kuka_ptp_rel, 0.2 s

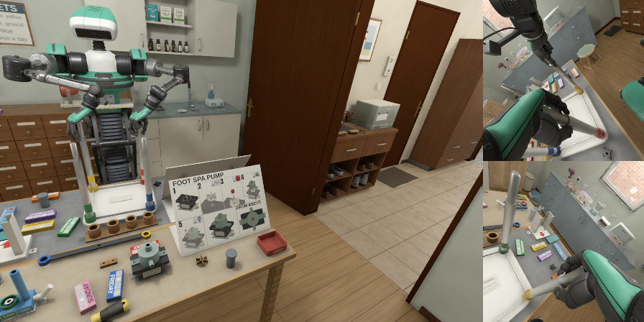R joints 92 28 -103 97 64 -104 135, 484 -136 315, 1 0 -100, 39 -92 0, 20, tips 15 29 124, 24 63 125, 6 64 125, -10 43 56, -22 42 51. L joints 88 44 -97 85 119 -57 -57, 498 108 317, 1 1 -100, -5 100 1, 20, tips 15 -29 124, 24 -64 125, 6 -64 125, -10 -43 56, -22 -42 51. Torso joints 415. Base. Camera 1743 -40 772, -77 47 -44, 48 87 8

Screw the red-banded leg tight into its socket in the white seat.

R: PTP_REL {A1 0.58, A2 -5.13, A3 -1.00, A4 -9.60, A5 9.98, A6 -4.18, A7 13.27}
R: GRIP(4.9)
L: PTP_REL {A1 -1.69, A2 -7.97, A3 2.75, A4 -12.60, A5 4.05, A6 -15.62, A7 -21.16}
L: GRIP(4.4)
